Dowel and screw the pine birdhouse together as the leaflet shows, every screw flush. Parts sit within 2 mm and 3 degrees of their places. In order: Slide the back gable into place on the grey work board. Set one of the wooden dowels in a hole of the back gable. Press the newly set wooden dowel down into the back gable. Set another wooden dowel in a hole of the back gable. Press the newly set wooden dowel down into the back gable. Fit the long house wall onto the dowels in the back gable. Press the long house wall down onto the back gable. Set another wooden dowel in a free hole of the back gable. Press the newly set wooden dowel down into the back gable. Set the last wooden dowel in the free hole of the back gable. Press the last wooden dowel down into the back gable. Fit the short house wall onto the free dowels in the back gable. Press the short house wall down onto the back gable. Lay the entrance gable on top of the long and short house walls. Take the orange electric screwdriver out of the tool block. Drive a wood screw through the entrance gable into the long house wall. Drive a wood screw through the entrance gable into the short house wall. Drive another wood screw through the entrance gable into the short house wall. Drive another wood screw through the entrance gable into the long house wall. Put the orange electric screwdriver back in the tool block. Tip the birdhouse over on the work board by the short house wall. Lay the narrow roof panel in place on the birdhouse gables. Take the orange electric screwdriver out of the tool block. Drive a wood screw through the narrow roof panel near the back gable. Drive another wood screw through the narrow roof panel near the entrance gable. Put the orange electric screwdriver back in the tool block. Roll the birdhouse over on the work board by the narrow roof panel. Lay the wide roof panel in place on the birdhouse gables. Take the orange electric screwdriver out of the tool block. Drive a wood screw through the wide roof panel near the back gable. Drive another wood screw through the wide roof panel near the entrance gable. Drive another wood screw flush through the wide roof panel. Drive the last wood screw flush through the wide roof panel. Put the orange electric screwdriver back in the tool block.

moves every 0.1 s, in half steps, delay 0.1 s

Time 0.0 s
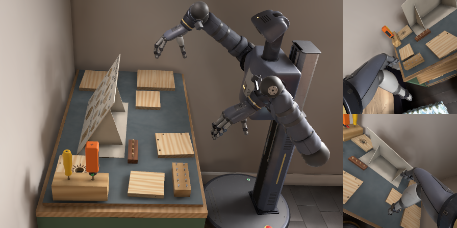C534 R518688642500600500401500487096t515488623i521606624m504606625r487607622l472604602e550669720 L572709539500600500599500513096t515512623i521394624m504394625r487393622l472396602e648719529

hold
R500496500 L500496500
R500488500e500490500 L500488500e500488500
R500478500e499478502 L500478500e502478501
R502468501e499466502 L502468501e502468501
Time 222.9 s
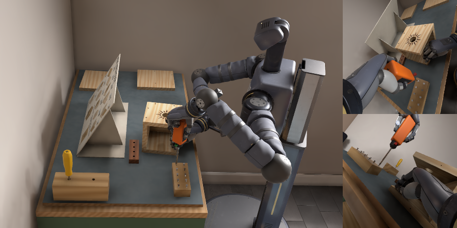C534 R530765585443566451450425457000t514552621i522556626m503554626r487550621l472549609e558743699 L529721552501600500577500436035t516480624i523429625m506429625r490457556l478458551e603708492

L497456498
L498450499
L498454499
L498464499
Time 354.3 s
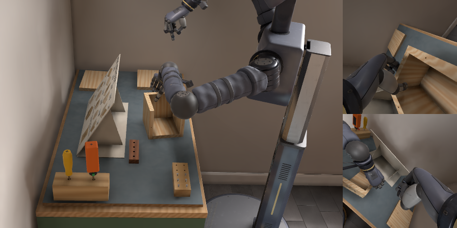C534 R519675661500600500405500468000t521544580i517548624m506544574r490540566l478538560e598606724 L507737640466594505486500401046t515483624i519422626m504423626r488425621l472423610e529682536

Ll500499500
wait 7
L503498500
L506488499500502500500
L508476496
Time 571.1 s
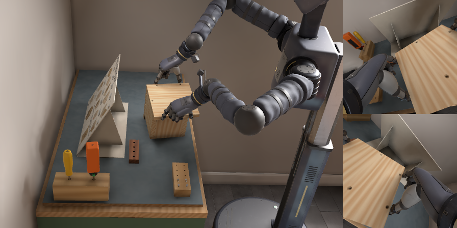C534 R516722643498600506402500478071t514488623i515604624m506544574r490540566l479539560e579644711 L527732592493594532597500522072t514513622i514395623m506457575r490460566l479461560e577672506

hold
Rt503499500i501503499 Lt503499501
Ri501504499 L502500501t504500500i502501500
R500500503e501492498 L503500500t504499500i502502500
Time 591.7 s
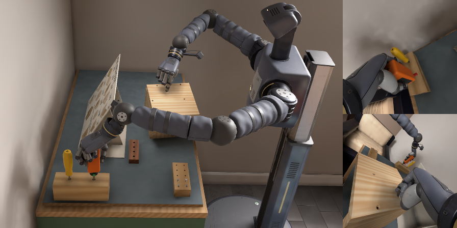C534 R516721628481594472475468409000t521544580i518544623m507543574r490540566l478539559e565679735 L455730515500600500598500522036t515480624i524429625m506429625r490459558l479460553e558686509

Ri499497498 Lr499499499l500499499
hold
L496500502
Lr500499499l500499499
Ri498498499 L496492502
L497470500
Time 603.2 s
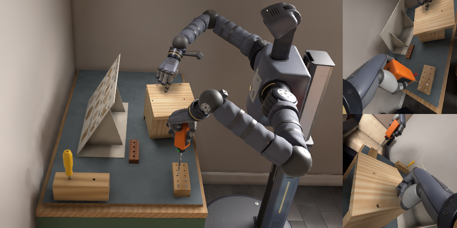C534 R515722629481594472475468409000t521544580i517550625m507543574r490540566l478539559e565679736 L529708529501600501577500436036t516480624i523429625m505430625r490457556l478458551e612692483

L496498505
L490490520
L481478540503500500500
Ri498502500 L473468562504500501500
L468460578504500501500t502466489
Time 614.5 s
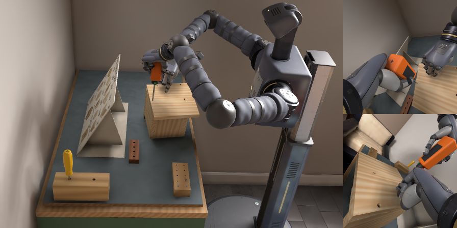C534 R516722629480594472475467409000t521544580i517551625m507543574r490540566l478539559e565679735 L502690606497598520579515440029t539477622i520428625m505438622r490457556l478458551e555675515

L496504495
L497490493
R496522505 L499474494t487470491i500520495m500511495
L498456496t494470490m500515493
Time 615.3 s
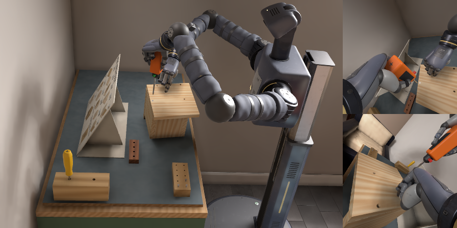C534 R516722629481594472475467409000t521544580i517550625m507543574r490540566l478539559e565679736 L502679604499599517577512438034t528479624i523427626m506432625r490457556l478458551e555670517

hold
Ri499500499 Lt501469489
hold
hold
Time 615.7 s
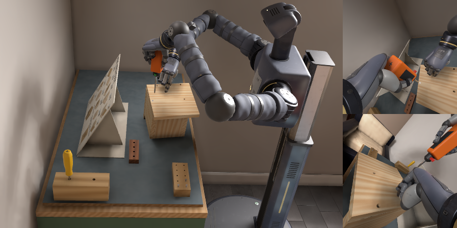C534 R516722629481594472475467409000t521544580i517550625m507543574r490540566l478539559e565679736 L502679604499599517577512438033t533478623i523427626m506434624r490457556l478458551e555670518

Ri499500499 L494502501t500469490
Ri499501500
L496502502
hold
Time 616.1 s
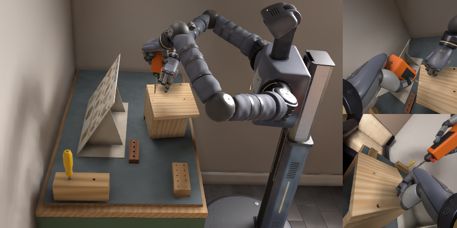C534 R516722629481594472475467409000t521544580i517550625m507543574r490540566l478539559e565679736 L502679604499599517577512438031t537478623i522427626m506436624r490457556l478458551e555670518

Lt496470491m499511495
hold
L500506490
L509514470e521508471
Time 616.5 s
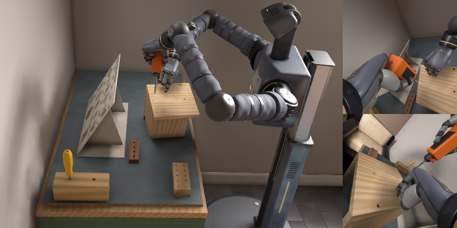C534 R516722629481594472475467409000t521544580i517551625m507543574r490540566l478539559e565679736 L502679604499599517577512438030t538478623i522427626m506437624r490457556l478458551e555670517

L520524445e536518450
L530532425498500499500e551526436
L534538411
L536540405498502499500
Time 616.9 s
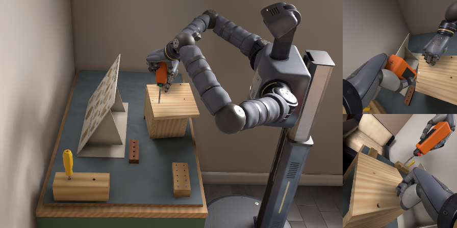C534 R516722629481594472475467409000t521544580i517550625m507543574r490540566l478539559e565679736 L508685591499599516577511438030t538478623i522427626m506437624r490457556l478458551e563674508

L538542404497502498500
Ri499501500 L539542405497500498500
R496520505 L539542405
L538542404497500498500
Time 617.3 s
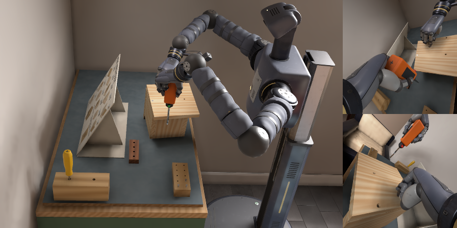C534 R516722629481594472475467409000t521544580i517550625m507543574r490540566l478539559e565679736 L517694569499599515577510437030t538478623i522427626m506437624r490457556l478458551e580683493

L538542404497502498500i498520495
L538540404
L539540405497500498500
L539540405
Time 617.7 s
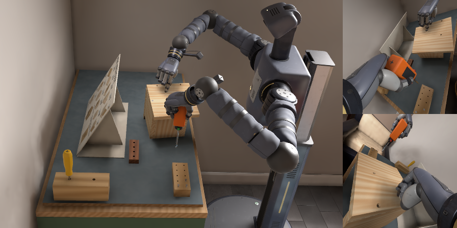C534 R516722629481594472475468409000t521544580i517550625m507543574r490540566l478539559e565679736 L528705544500599513577509437029t539477622i520428626m505438623r490457556l478458551e607691484

Ri499502500 L533542413497500498500i501518495m500509495
L527546428
Re497504498 L517548453498502499500e549512501
Ri499502500 L507546480
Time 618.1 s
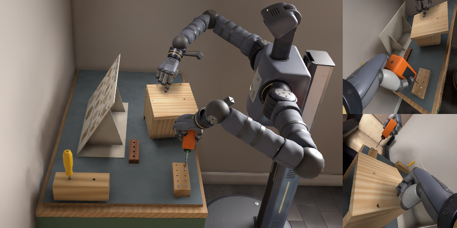C534 R516722629481594472475468409000t521544580i517550625m507543574r490540566l478539559e565679736 L535714529500599512577507437029t539478622i520428626m505438623r490457556l478458551e621692483

L497532498
L496516502
hold
hold
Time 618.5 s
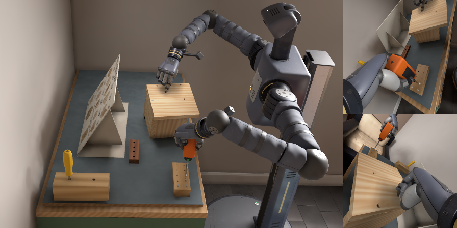C534 R516722629481594472475468409000t521544580i517551625m507543574r490540566l478539559e565679736 L535720527500599511576507436029t539478622i520428626m505438623r490457556l478458551e625694483

hold
hold
L496498502
L496496502
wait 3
L499502504
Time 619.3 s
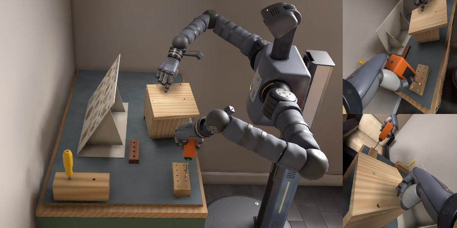C534 R516722629481594472475468409000t521544580i517551625m507543574r490540566l478539559e565679736 L535719527500599511576507436029t539478622i520428626m505438623r490457556l478458551e625694483

L503504507
hold
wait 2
L496500502
L496504502
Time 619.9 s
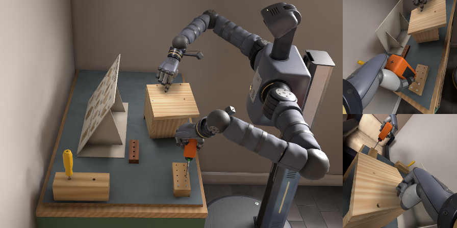C534 R516722629481594472475468409000t521544580i517551625m507543574r490540566l478539559e565679736 L536720528500599511576507436029t539478622i520428626m505438623r490457556l478458551e625694483

L497508500
L497510500
L496510502
L496508502
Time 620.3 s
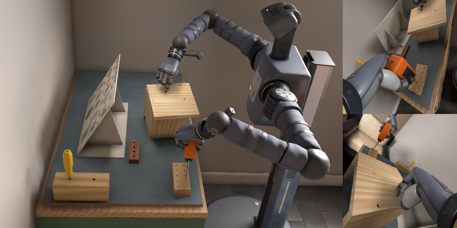C534 R516722629481594472475468409000t521544580i517551625m507543574r490540566l478539559e565679736 L536722528500599511576507436029t539478622i520428626m505438623r490457556l478458551e626694483

L497510500
hold
hold
hold
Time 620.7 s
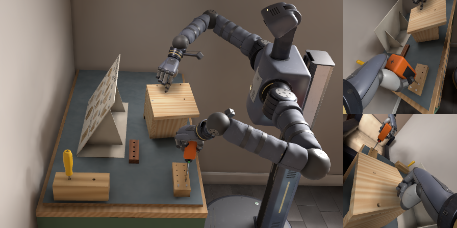C534 R516722629481594472475468409000t521544580i517551625m507543574r490540566l478539559e565679736 L536722528500599511576507436028t540477622i520429625m505439622r490457556l478458551e626694483

hold
L497508500t492471491m500507496
hold
hold
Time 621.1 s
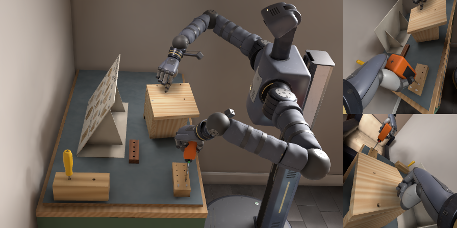C534 R516722629481594472475468409000t521544580i517551625m507543574r490540566l478539559e565679736 L536722528500599512577508436028t540477622i520429625m505439622r490457556l478458551e626694483

Ri499500499
L496510499
Ri500500499
Lt491471492
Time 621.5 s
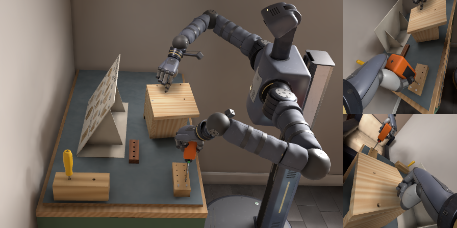C534 R516722629481594472475468409000t521544580i517551625m507543574r490540566l478539559e565679736 L536723528500599512577508436028t540477622i520428625m505438622r490457556l478458551e626694483

hold
hold
hold
hold
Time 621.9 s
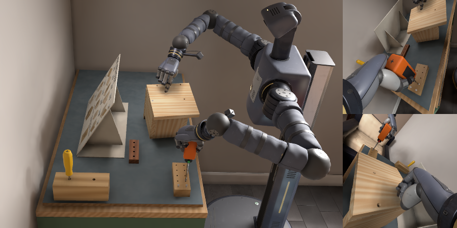C534 R516722629481594472475467409000t521544580i517551625m507543574r490540566l478539559e565679736 L536723528500599512577508436028t540477622i520428625m505438622r490457556l478458551e626694483

hold
hold
Ri500499499
L497508500
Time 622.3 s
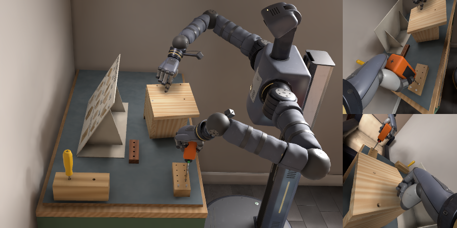C534 R516722629481594472475467409000t521544580i517551625m507543574r490540566l478539559e565679736 L536723528500599512577508436028t540477622i520428625m505438622r490457556l478458551e626694483

L497494500
L497478500
L496458502
L496448505
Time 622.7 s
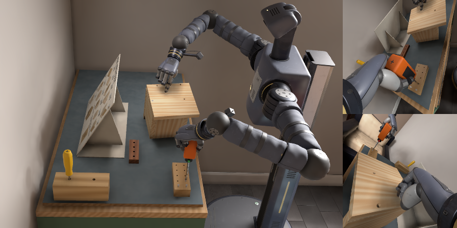C534 R515722629481594472475468409000t521544580i517550625m507543574r490540566l478539559e565679736 L536721528501599511577507436029t539477622i520428625m505438622r490457556l478458551e626694483

L496452505
Ri499501500 L498460503
L496476502
hold
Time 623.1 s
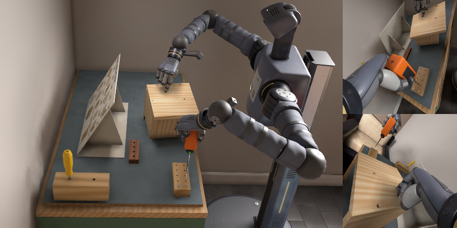C534 R515722629481594472475468409000t521544580i517550625m507543574r490540566l478539559e565679736 L536711528500599511576507436029t539477622i520428625m505438622r490457556l478458551e622693483

hold
hold
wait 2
Ri499501500 L499500502
hold
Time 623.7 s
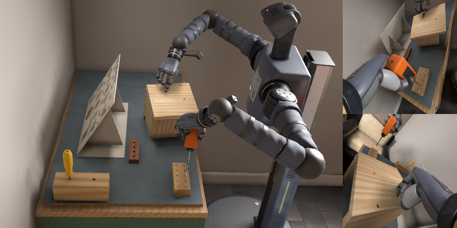C534 R515722629481594472475468409000t521544580i517550625m507543574r490540566l478539559e565679736 L536710528500599511576507436029t539477622i520428625m505438622r490457556l478458551e622693483

Ri499502500
hold
hold
Lt491473493i500517496m500507498
Lt491477495i501515496m500505498
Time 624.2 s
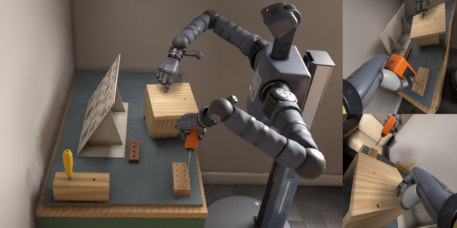C534 R516722629481594472475468409000t521544580i517551625m507543574r490540566l478539559e565679736 L536710528500599511576507436029t539477622i520428625m505438622r490457556l478458551e622693483

Lt490480496i501513497m500503499
Lt490482497i501512498
Lt491483497m501503499
Lt492483497i500512498
